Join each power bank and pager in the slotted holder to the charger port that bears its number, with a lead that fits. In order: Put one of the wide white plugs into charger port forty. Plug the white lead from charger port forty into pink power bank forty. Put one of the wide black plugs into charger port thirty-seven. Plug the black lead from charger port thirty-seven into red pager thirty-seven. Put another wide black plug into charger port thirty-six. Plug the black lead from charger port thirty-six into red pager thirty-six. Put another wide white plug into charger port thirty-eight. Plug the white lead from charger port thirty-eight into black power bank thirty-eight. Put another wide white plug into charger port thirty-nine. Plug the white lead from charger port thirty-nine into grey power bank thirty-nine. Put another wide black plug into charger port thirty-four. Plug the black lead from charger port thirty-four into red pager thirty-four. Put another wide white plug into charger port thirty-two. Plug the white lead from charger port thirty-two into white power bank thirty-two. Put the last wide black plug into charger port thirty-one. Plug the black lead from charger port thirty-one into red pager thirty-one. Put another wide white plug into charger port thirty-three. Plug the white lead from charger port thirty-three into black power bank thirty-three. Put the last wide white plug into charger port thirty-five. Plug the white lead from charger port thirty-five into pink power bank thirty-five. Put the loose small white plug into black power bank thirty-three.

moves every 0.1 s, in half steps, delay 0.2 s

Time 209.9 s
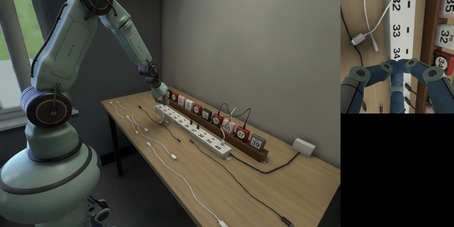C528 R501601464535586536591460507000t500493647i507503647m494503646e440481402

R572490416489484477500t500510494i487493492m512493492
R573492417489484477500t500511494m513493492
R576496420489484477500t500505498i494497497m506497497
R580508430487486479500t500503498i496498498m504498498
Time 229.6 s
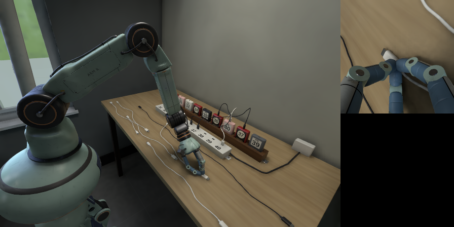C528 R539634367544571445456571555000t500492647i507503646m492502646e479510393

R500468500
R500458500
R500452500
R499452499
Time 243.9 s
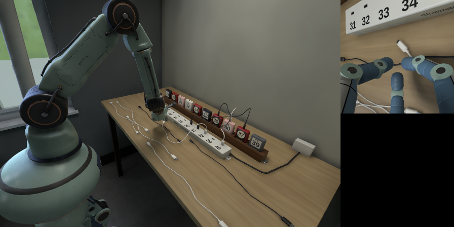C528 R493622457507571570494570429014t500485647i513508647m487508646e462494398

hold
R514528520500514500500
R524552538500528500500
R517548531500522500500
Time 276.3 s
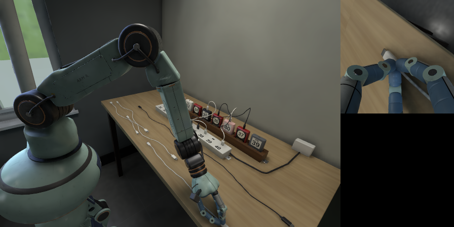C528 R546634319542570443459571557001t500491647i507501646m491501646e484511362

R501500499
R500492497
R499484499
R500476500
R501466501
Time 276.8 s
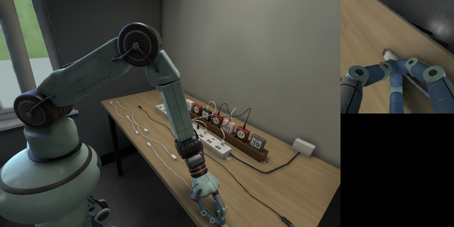C528 R546633318541571443458571557000t500492646i507503646m492503646e484510362

R500458500
R500452500
R500452500
R500470500
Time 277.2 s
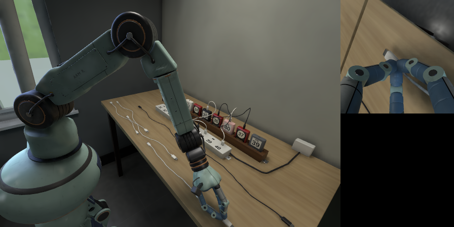C528 R547624319542571443458571557000t500492646i507503646m492503646e479503362

hold
hold
hold
R490490513511510494500
R479480527524518487500
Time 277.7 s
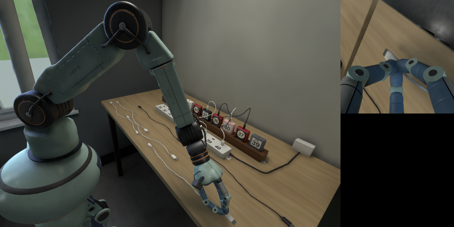C528 R547620319541571443458571557000t500492646i507503646m492503646e477501362

R475474531527520484500
R475476531527520484500
R476476530528522486500
R478476531528522486500
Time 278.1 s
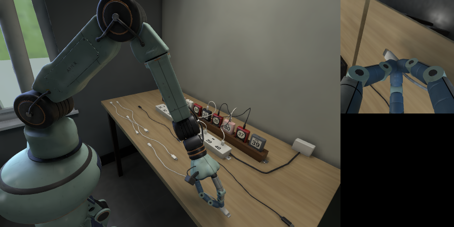C528 R543617323542575448470565570000t500492646i507503646m492503646e473495363

R479478533528520486500
R479478536528522486500
R482478535527522487500
R486480537528520488500
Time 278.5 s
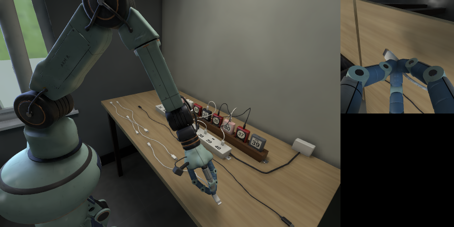C528 R538611331543580459492549587000t500492646i507503646m492503646e463487365

R490482541530520487500
R495484542530520487500
R499484547531520488500
R503486551530518490500
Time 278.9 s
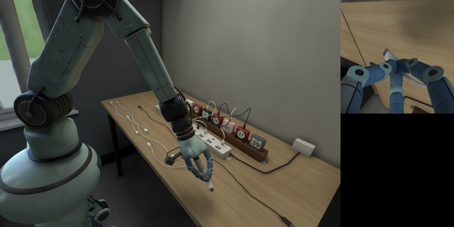C528 R535607339545583467508533594000t500492646i507503646m492503646e459483366

R509488557532518490500
R513490558531516491500
R519490561531516491500
R519490564532516493500
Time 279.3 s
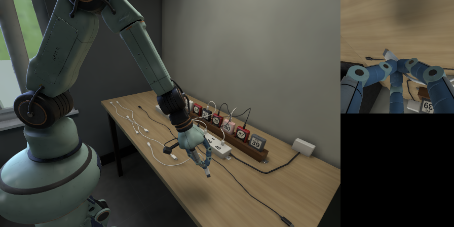C528 R536604351549585480524509597000t500492646i507503646m492503646e455480368

R520490565535516493500
R520490565534516494500
R520492562532516496500
R520492562534516497500
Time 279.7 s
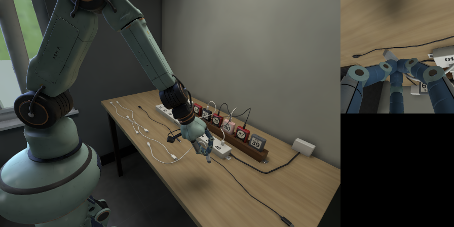C528 R540602365552585494536484592000t500492646i507503646m492503646e454480370

R519490564535516498500
R520490562534516500500
R522492563534516503500
R522494566534514503500
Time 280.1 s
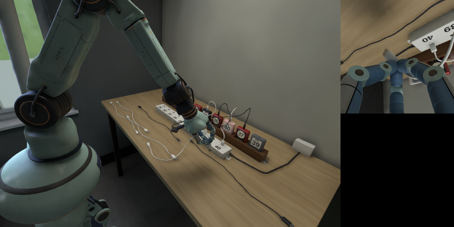C528 R545600381555583510547459578000t500492646i507503646m492503646e455481373

R525500569535514504500
R530508572535514504500
R536526578533512507500
R542542577530508510500
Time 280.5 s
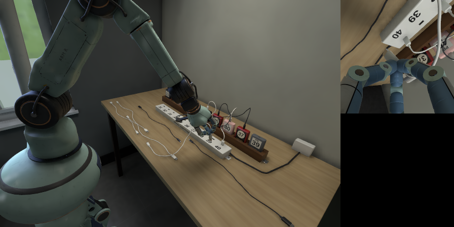C528 R549599394555580523555444562000t500492646i507503646m492503646e458483375

R544556575526506508500
R543562568521504507500
R526540539513502504500
R509512511
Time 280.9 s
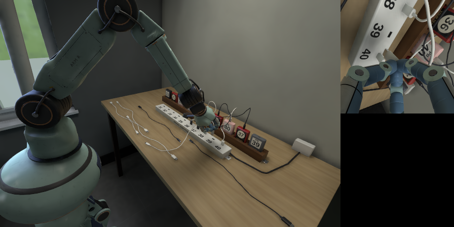C528 R559609413552577537564436543000t500492646i507503646m492503646e472497381

hold
hold
hold
hold
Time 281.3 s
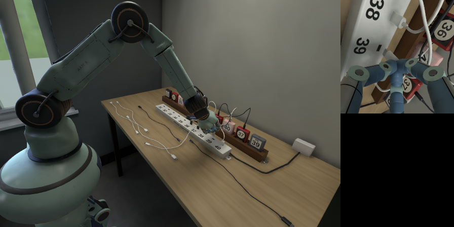C528 R561612416551576540565435540000t500492646i507503646m492503646e473499382

R500500500
R500502500
R504508499500498500500
R508514494501498499500
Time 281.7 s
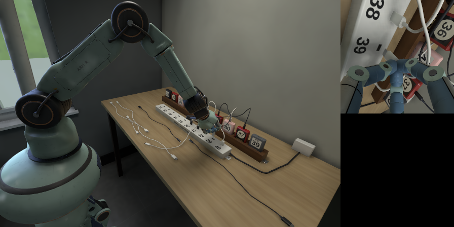C528 R561612416551576540565435540000t500492646i507503646m492503646e473499382

R506514494501498499500
R501512499
hold
hold
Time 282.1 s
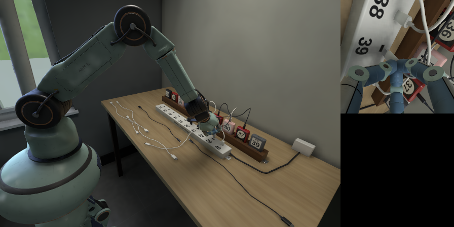C528 R562615415551575541564435541000t500492646i507503646m492503646e475500381

hold
R500502497
R500506497
R500506500
R500506500
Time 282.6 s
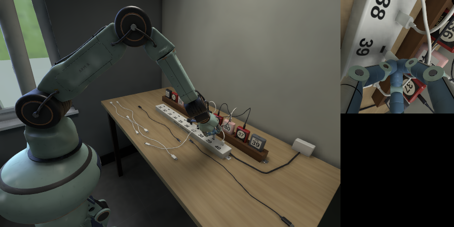C528 R562616415551575541564435541000t500492646i507503646m492503646e476501381

R500506500
R500506500
hold
hold
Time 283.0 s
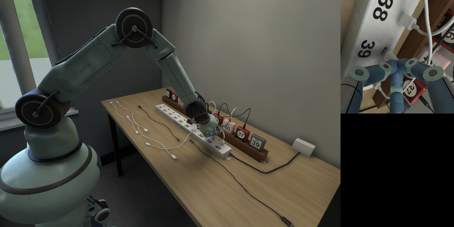C528 R562617415551575541564435541000t500492646i507503646m493503646e476502381

R499504499
R499506499
R497510497
R497514497
